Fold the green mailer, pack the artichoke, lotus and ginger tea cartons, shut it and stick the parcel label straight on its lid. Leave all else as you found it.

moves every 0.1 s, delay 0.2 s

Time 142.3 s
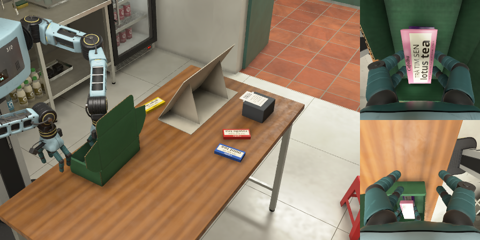C537 R380765538500600501414499551072t519455631i519544631m481544631r481456631e319696493 L418784573499600500586501450050t519532631i519466631m481466631r481532631e403703644

L500507501
R499499501
hold
hold
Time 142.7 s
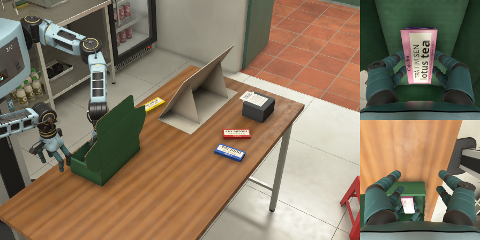C537 R380765538500600501414499551072t519455631i519544631m481544631r481456631e319695493 L418788573499600500586500450050t519532631i519466631m481466631r481532631e402706644

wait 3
R500499502 L500499502
L500499503
hold
hold
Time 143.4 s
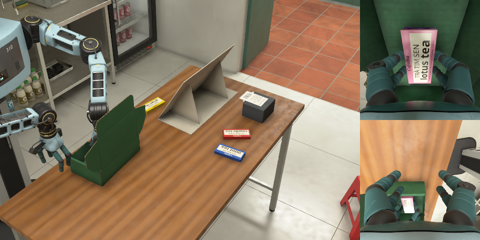C537 R380764539500600501414499551072t519455631i519544631m481544631r481456631e320695493 L418788574500600500586500450050t519532631i519466631m481466631r481532631e402705644

hold
Lt500491499i500515498m500516497r500485497
Lt500497499i500505499m500505499r500495499
Lt500501500i500499500m500499500r500501500
Lt500503500i500497500m500497500r500503500
Lt500505500i500495500m500495500r500505500
Lt500512500i500489500m500489500r500511500
Li500491500m500491500
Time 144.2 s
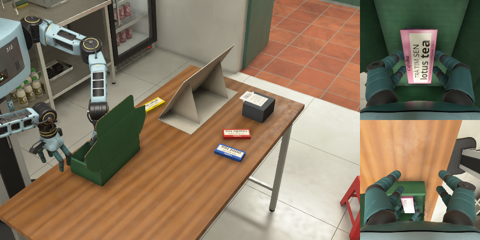C537 R380764539500600501414499551072t519455631i519544631m481544631r481456631e320695493 L418788574500600500586500450056t519535631i519462631m481463631r481535631e402705644

Lt500507500i500496500m500495500r500507500
Lt500501500
hold
hold
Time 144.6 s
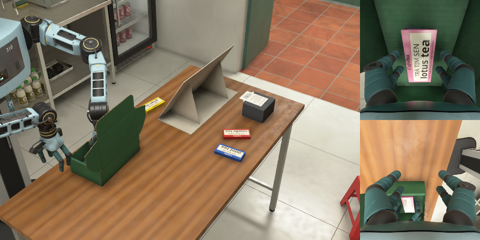C537 R380764539500600501414499551072t519455631i519544631m481544631r481456631e320695493 L418788574500600500586500450072t519544631i519456631m481455631r481544631e402705644

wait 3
L500495501
L500476501
L501455503
L504447511500501500500
L508453521
L515469536501503501500
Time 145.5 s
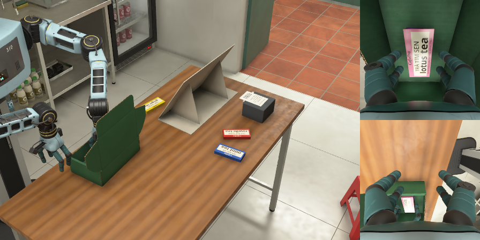C537 R380764539500600501414499551072t519455631i519544631m481544631r481456631e320695493 L419778574500600499586500449072t519544631i519456631m481456631r481544631e404699648

L521484550501504501500
L525494560501505501500e504491550
Re501497500 L527498564500505500500
L527499565500505500500
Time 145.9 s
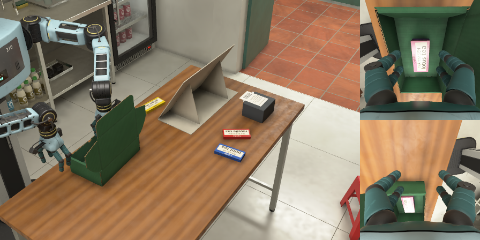C537 R380764539500600501414499551072t519455631i519544631m481544631r481456631e320696493 L424768587500600499584500446072t519544631i519456631m481456631r481544631e407694662

L526500564501505500500
L526500564501504501500
L526500564501504500500
L527500564501505500500
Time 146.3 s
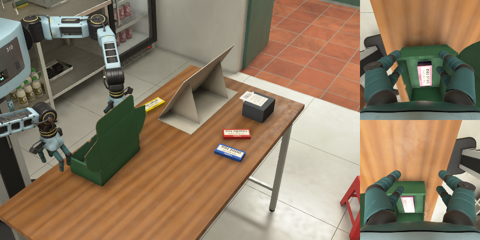C537 R380764539500600501414499551072t519455631i519544631m481544631r481456631e320695493 L434768609500600499581500441072t519544631i519456631m481456631r481544631e405693680

L527500564501505500500
L527500563501505500500
L526500563500504500500
R499500500 L526500563500504500500
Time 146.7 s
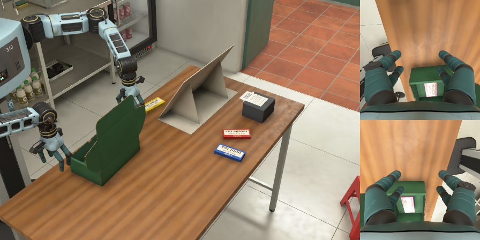C537 R380764539500600501414499551072t519455631i519544631m481544631r481456631e320695493 L444768632499600499577500437072t519544631i519456631m481456631r481544631e400693694

L526500563501505500500e489498519
L526500563501505499500
L525499560501505499500
L519499546
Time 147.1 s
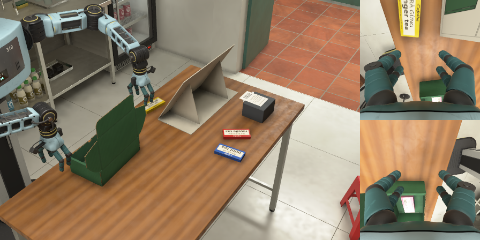C537 R380764539500600501414499551072t519455631i519544631m481544631r481456631e320695493 L453768654499600499573500432072t519544631i519456631m481456631r481544631e396693702

L511499530
L505499514
hold
hold
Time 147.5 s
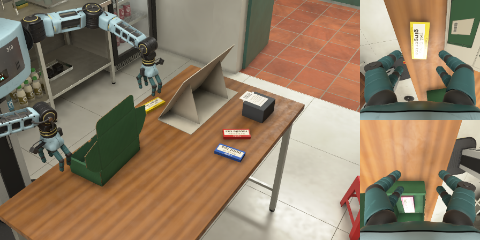C537 R380764539500600501414499551072t519455631i519544631m481544631r481456631e320695493 L460768670499600499571500429072t519544631i519456631m481456631r481544631e394693704

L499499500500501500500
hold
hold
hold
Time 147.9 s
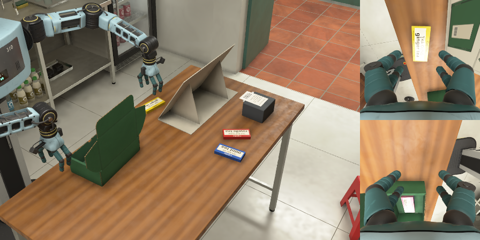C537 R380764539500600501414499551072t519455631i519544631m481544631r481456631e320695493 L460768670499600499571500429072t519544631i519456631m481456631r481544631e394693704

L498499499
hold
L500512500
L502534501
L503550501
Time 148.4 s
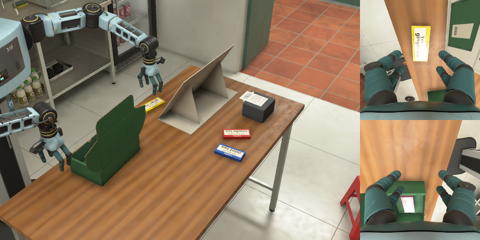C537 R380764539500600501414499551072t519455631i519544631m481544631r481456631e320695493 L460769670499600499570500429072t519544631i519456631m481456631r481544631e394694704

L502554501
L501547501
L499537500
L499524500
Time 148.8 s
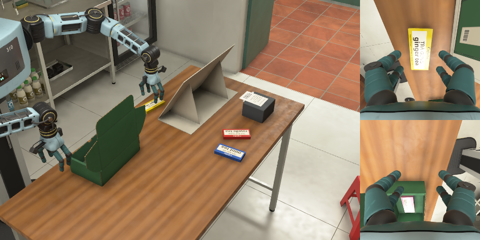C537 R380764539500600501414499551072t519455631i519544631m481544631r481456631e320695493 L461785671498600499570501429072t519544631i519456631m481456631r481544631e397701698

L498512500
hold
hold
hold
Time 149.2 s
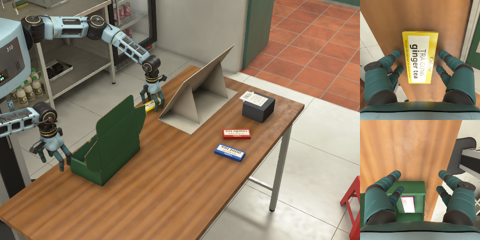C537 R380764539500600501414499551072t519455631i519544631m481544631r481456631e320695493 L461793671499600499570500429072t519544631i519456631m481456631r481544631e398704696

hold
hold
L499499499
hold
hold
L498499499
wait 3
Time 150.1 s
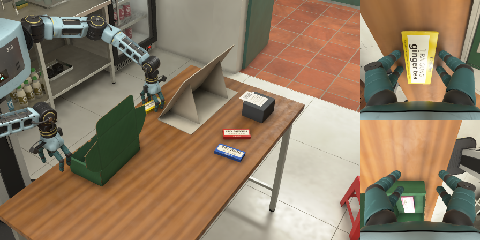C537 R380764539500600501414499551072t519455631i519544631m481544631r481456631e320695493 L461793670499600499570500429072t519544631i519456631m481456631r481544631e398704696

Lt500489500i500512500m500512500r500488500
hold
Lt500489500i500512500m500512500r500488500
Lt500498500i500503500m500503500r500497500
Lt500494499i500509499m500509499r500492499
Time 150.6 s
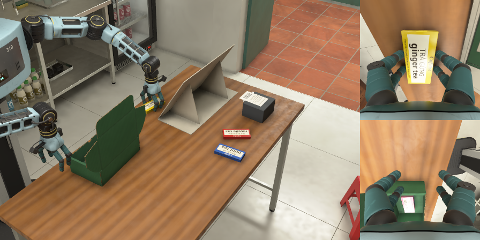C537 R380764539500600501414499551072t519455631i519544631m481544631r481456631e320695493 L461793670499600499570500429054t519535631i519465631m481465631r481535631e398704696

Lt500489498i500516497m500516497r500484497
Lt500486497i500521495m500521495r500479495
Lr500480496
Lm500519496
hold
Li500519496
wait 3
L499495500
L499487500
L499474500
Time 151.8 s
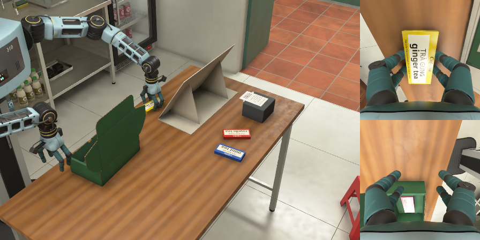C537 R380764539500600501414499551072t519455631i519544631m481544631r481456631e320695493 L461793670499600499570500429050t519533631i519467631m481467631r481533631e398704696

L499461499
L497454496e496478511
L493452488500499500500
L487455476500498500500
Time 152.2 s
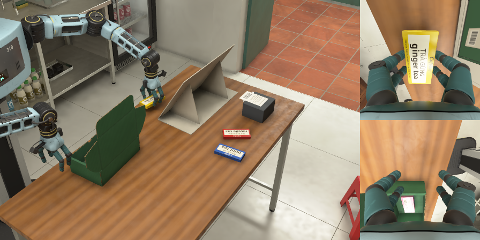C537 R380764539500600501414499551072t519455631i519544631m481544631r481456631e320695493 L461782670500600499570500429050t519533631i519467631m481467631r481533631e396698700

L481460464500497501500
L475468453500496501500
L472477446500495501500
L469486442500495501500
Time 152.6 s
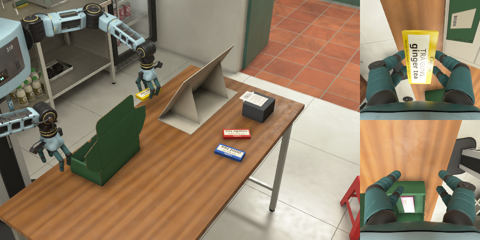C537 R380764539500600501414499551072t519455631i519544631m481544631r481456631e320695493 L456768659500600499573500431050t519533631i519467631m481467631r481533631e395693703

L468493439500495501500
L467497438500495501500
L467499438500496500500e516498470
L467499438499496500500e515497467
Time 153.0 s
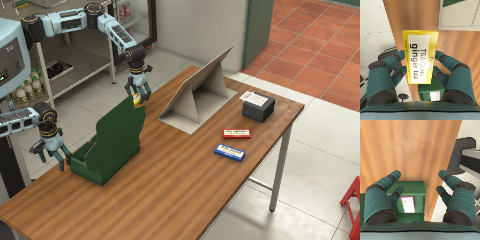C537 R380764539500600501414499551072t519455631i519544631m481544631r481456631e320695493 L445764638500600500577500436050t519533631i519467631m481467631r481533631e399692697

L467499438499495500500
L467499438499495501500
L467499439499495501500
L468499439499496500500
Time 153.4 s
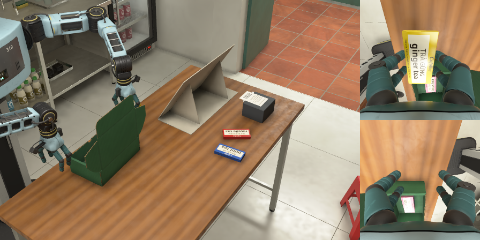C537 R380764539500600501414499551072t519455631i519544631m481544631r481456631e320695493 L434764616500600500580500441050t519533631i519467631m481467631r481533631e404691684

L468498440500496500500
L468498439500495500500
L467498439499495500500
L470499446499496500500
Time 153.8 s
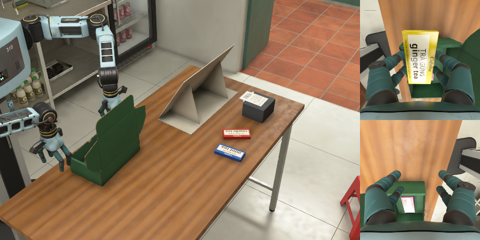C537 R380764539500600501414499551072t519455631i519544631m481544631r481456631e320695493 L424764595499600501584501445050t519533631i519467631m481467631r481533631e407692667

L476499457499497500500
L485499472499498500500e496499473
L492499487
hold
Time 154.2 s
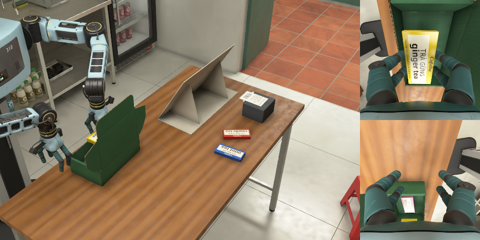C537 R380765539500600501414499551072t519455631i519544631m481544631r481456631e320695493 L415764578499600500586501449050t519533631i519467631m481467631r481533631e406693652

hold
hold
hold
hold
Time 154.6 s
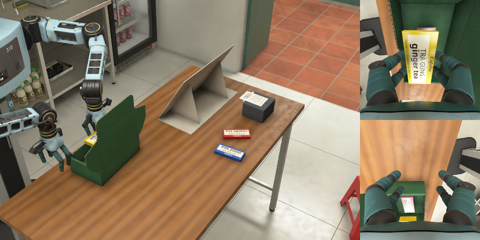C537 R380764539500600501414499551072t519455631i519544631m481544631r481456631e320695493 L414764577499600500586501449050t519533631i519467631m481467631r481533631e406692651

hold
L500500502
hold
hold
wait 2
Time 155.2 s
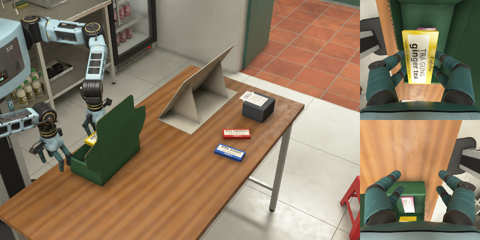C537 R380764539500600501414499551072t519455631i519544631m481544631r481456631e320695493 L414764577499600500586501449050t519533631i519467631m481467631r481533631e406692652

L505521497
L511540493
L512548493
L508542495
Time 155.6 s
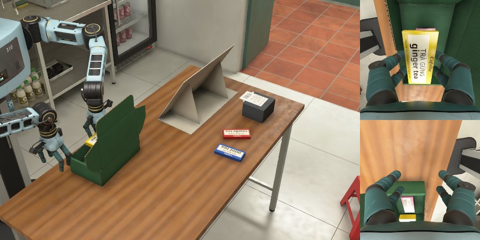C537 R380764539500600501414499551072t519455631i519544631m481544631r481456631e320695493 L416770576499600500586501449050t519533631i519467631m481467631r481533631e405696649

L503530498
L501520500
L499511501
hold
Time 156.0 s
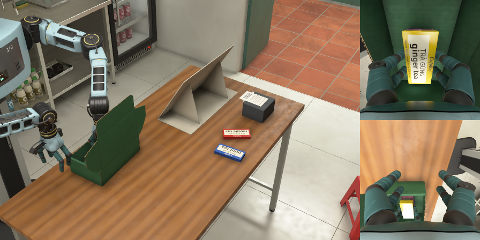C537 R380764539500600501414499551072t519455631i519544631m481544631r481456631e320695493 L418783574499600500586501449050t519533631i519467631m481467631r481533631e403702645

hold
hold
L500499501
R500495501 Lt500491498i500515497m500515497r500486497
R502476498501500499500 Lt500497499i500505499m500505499r500495499
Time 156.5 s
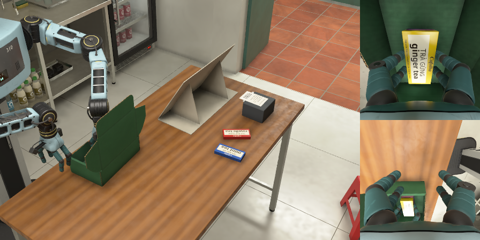C537 R380764539500600501414499551072t519455631i519544631m481544631r481456631e320695493 L418784574499600500586501449050t519533631i519467631m481467631r481533631e403703645

R505454495502500498500 Lt500501500i500499500m500499500r500501500
R508440493504500498500 Lt500503500i500497500m500497500r500503500
R510437491504500498500e496478499 Lt500505500i500495500m500495500r500505500
R517445486504500498500 Lt500511500i500490500m500490500r500511500
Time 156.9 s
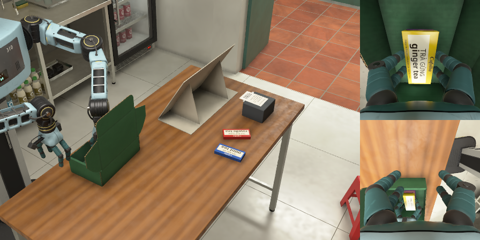C537 R382752537502600503414500551072t519455631i519544631m481544631r481456631e318691492 L419784574499600500586501449054t519535631i519465631m481465631r481535631e403703645

R524456481504500498500 L499495501t500509500r500509500
R535471473504500498500 L500476502t500505500i500494500m500494500r500506500
R542486467504500497500 L500455505i500498500m500498500
R544502465504500497500 L501446516499500500500
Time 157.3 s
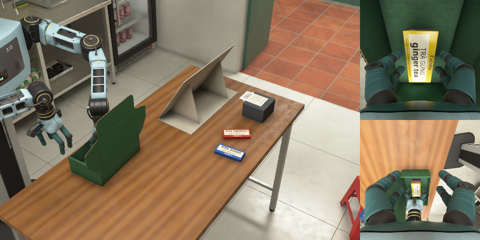C537 R390735531504600509414499551072t519455631i519544631m481544631r481456631e319686493 L418782574499600500586501449072t519544631i519456631m481456631r481544631e403702646

R540516468504500497500e521508510 L501448529
R531530475503500497500e516512508 L501455544498500501500
R522536483502500497500e512514505 L501460554498500502500
R511528491501501497500 L503464560498500503500
